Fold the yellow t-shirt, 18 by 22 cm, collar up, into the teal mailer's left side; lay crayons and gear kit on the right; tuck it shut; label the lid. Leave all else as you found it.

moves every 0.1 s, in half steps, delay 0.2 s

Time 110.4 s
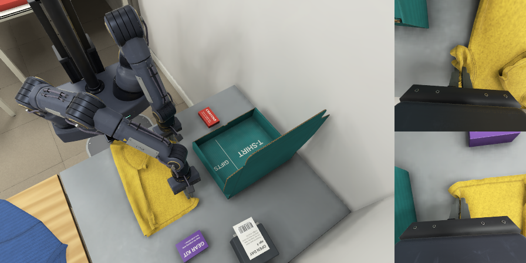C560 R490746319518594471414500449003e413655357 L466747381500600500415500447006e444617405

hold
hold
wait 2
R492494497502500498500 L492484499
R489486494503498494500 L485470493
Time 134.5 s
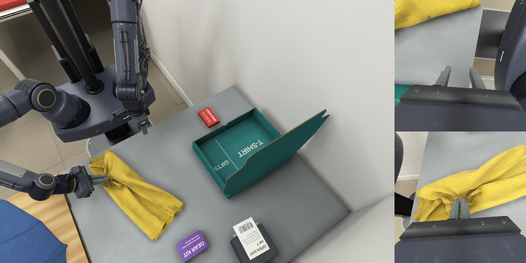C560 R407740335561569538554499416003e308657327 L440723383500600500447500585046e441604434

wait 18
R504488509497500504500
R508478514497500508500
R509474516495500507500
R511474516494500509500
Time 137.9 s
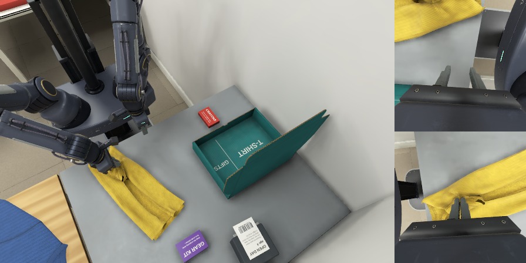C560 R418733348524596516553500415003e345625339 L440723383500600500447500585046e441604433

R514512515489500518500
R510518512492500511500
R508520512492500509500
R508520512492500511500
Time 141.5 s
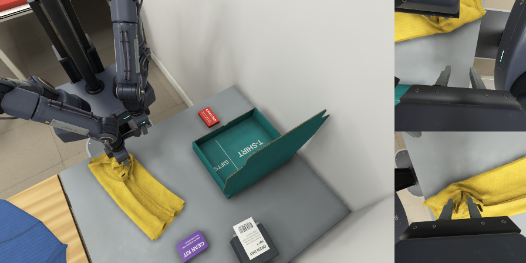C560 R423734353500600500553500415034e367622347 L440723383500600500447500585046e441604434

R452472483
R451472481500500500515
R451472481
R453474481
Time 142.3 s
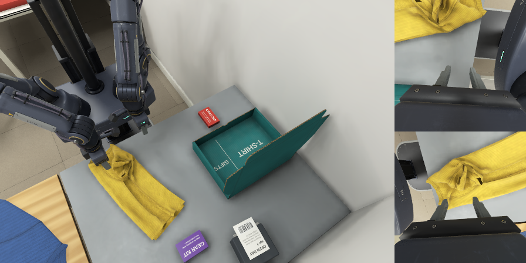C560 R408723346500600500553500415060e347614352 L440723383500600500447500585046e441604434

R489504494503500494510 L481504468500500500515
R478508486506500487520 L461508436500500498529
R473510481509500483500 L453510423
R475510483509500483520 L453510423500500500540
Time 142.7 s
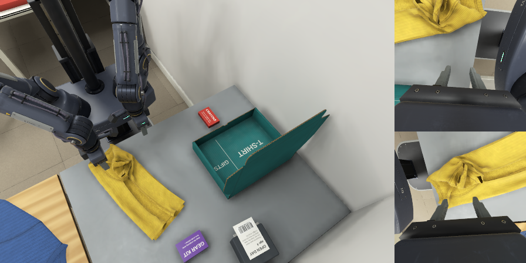C560 R406723345502600501553500415060e346614352 L439723380500600500447500585046e440605431

R475510483509500483500 L455512423500500502539
R477508484509500485500 L458510428
R485504491506500491500 L476506455e475518467
Le488506490
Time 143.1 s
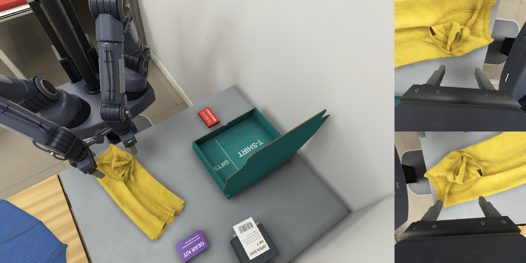C560 R401726341514599508553499415090e337615352 L429726363501600501447500585080e432609415

L500498502
hold
hold
hold
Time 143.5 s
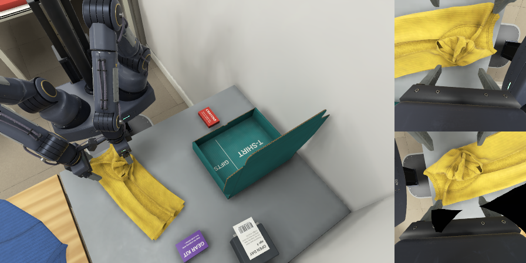C560 R399726340518598511553499415090e334616352 L425726357500600500447500585090e429612411

hold
L502498502
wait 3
R515500509499514506490 L515500519495500507491
R532502514498526510480 L529500534489500514482
R540502517496528511500 L536498539489500516500
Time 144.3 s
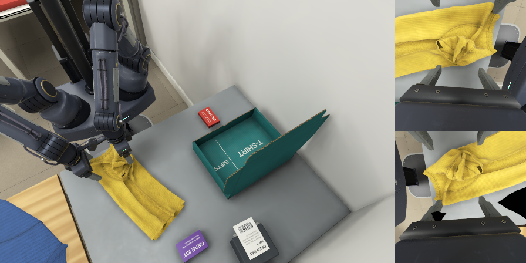C560 R399726340518598511553499415090e334616352 L426726357500600500447500585090e429612411

R538502517496530511469 L536498539489500516473
R536500517496530509500 L534500539489500516500
R535500518496528509487 L532500538489500518481
R537500519498528512500 L534498539489500518500
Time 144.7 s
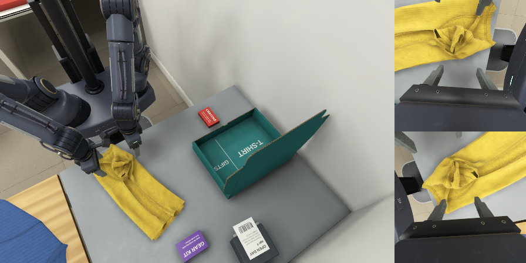C560 R406727343512599506535501406061e344615351 L433727364489599492447500585074e442609419

R538502517498530512489 L534498537489500516491
R536502517496530509500 L534498537491500517500
R532502516496526509500 L530498536491502515500
R520500512499516506500 L518498524494500509500
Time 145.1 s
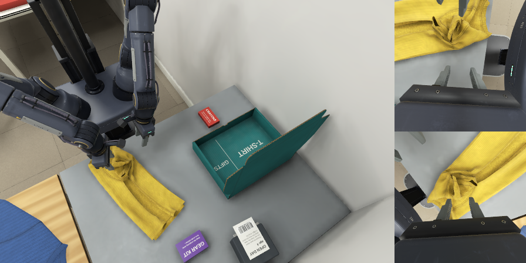C560 R414727346504600502513501401038e355616352 L440727372476596484447501584046e455608430

R507498505500506502500 L504498509497500504500
hold
hold
hold
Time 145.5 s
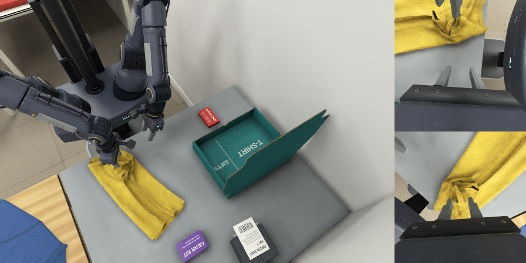C560 R419728348499600500500500400037e362616353 L444726377469593480447501585046e461609436

R498500502
L498500500
hold
hold
hold
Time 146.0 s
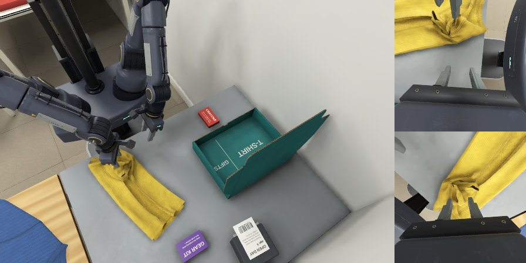C560 R419728348499600500500500400037e362616353 L444726377469593480447501585046e461609436

R507510505
R516522511
R520528514
R518528513
R510524510
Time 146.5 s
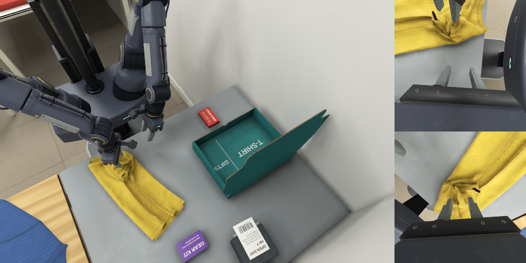C560 R421730349499600500500500400037e365617352 L444726377469593480447501585046e461609435

R503520505
R500518502
R500518502
R500520502
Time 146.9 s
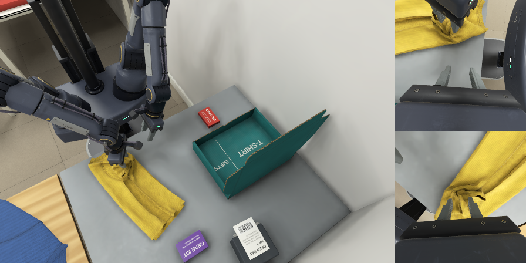C560 R424736351499600500500500400037e370620351 L444726377469593480447501585046e461609435

R500518502e510512490
R498510502
hold
hold
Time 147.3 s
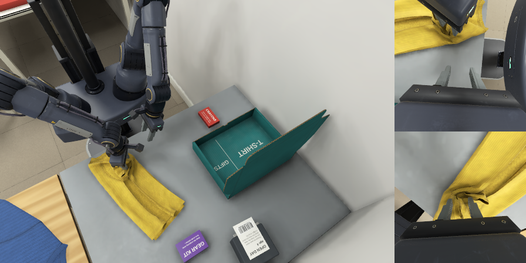C560 R424740351499600500500500400037e373622350 L444726377469593480447501585046e461609435

R500498500500500500489
hold
hold
R498500502
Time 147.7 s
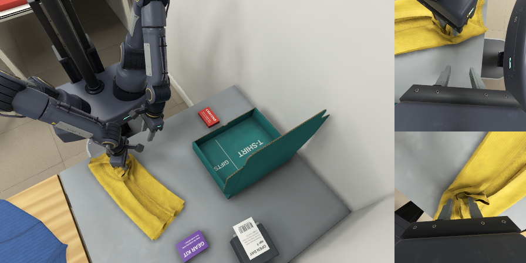C560 R424740351499600500500500400037e373622349 L444726377469593480447501585046e461609435

hold
hold
R498498502500500500490
R500498502500500500490
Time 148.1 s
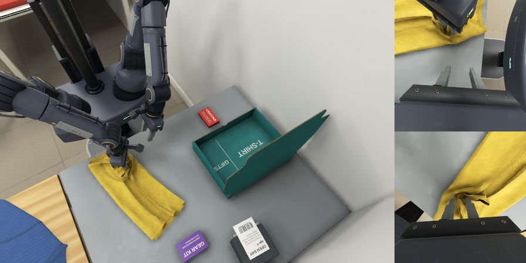C560 R424741351499600500500500400026e373622349 L444726377469593480447501585046e461609435

hold
hold
R498500502500500500492
hold
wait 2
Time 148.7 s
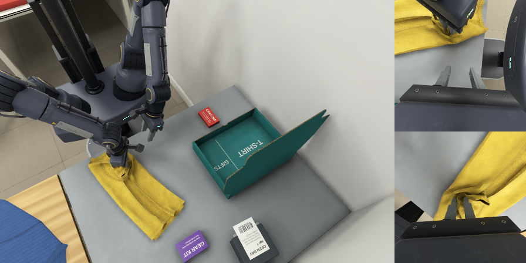C560 R424741351499600500500500400016e373622349 L444726377469593480447501585046e461609435

hold
hold
R498498500500500500495
hold
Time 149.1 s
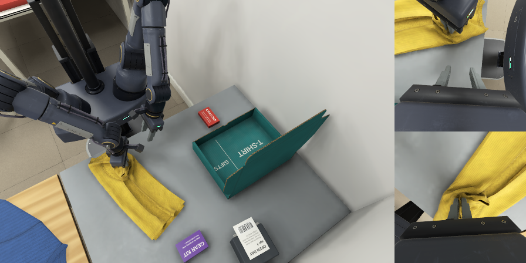C560 R424741351499600500500500400007e373622349 L444726377469593480447501585046e461609435

hold
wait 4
R494490499499498492500
R491482496499496486500
R489478494499494484500
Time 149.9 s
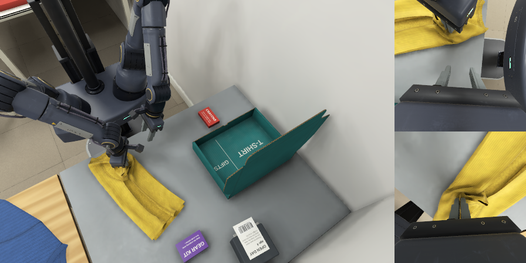C560 R424741351499600500500500400003e373622349 L444726377469593480447501585046e461609435

R489478492500494486500
R489478492501494484500
R489480494501494484500
R487484492501492482500
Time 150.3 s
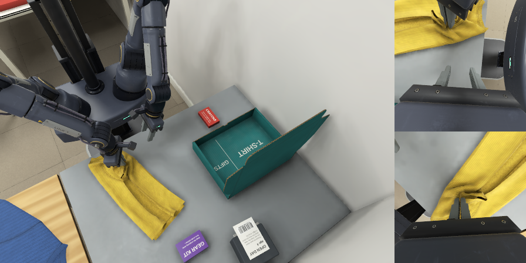C560 R422736350510600500504500400003e364619350 L444726377469593480447501585046e461609435

R486488489502490480500
R484488487502490478500
R484490489504492478500
R484490489504492478500
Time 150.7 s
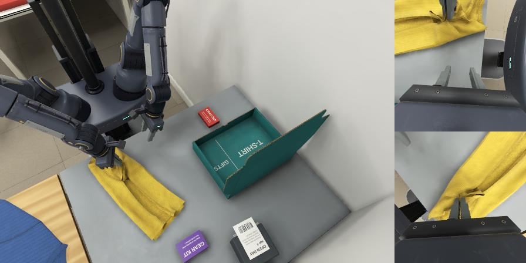C560 R419733348523597502510500400003e353617349 L444726377469593480447501585046e461609435

R486490489502492480500
R491492494500494488500
R496496499
L500500502
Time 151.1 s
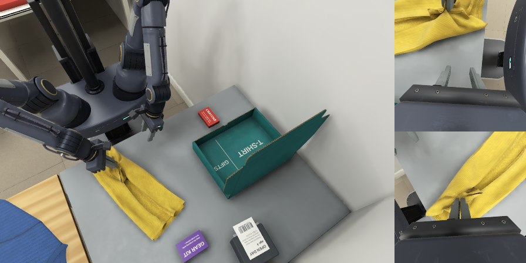C560 R416731345538592506516500401003e341619346 L444726377469593480447501585046e461609435

hold
hold
R508504510500502500500 L490506488500488502495
R518510515500504500500 L482514474497476506488
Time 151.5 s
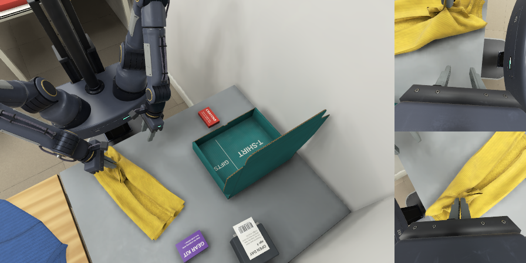C560 R415731345540592507517500401003e339620346 L444727377469593480447501585046e461609435

R519512518500504500500 L479516468495472505500
R519510520500504500500 L479514468495476505487
R515514517 L477512469497486504500
R514518513 L475510469498494502500
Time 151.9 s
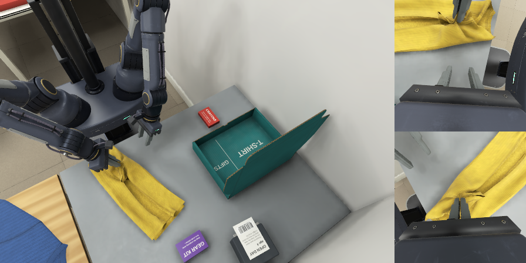C560 R419733348540592506514500401003e344619346 L441730371470591473434500575034e462610431

R514520513 L473510467
R512518512 L471512466
R507514507 L469516466
R502508502 L469516470500500500497
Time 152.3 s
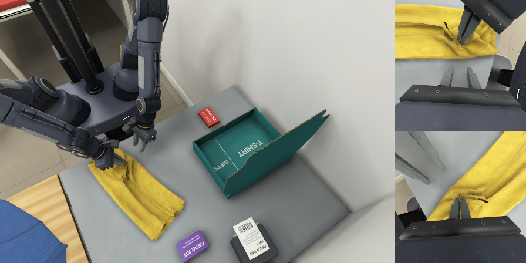C560 R422737350540592506514500401003e352620346 L435732364470591470430500572033e461612423

R500504502 L479510482
hold
hold
hold
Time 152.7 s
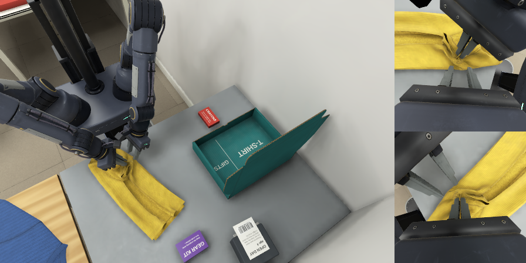C560 R423739351540592506514500401003e356620346 L430735358470591471430500572033e459615415

hold
hold
L496510497
L493524493
L492528490
